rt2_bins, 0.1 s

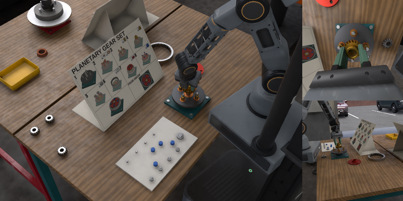R 341 149 116, 13 -32 -94, -92 -38 0, 31. Base. Camera -344 920 1189, 50 -42 -76, -63 -77 0

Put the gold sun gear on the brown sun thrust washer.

0 128 128 121 128 129 128 197 128 128 128
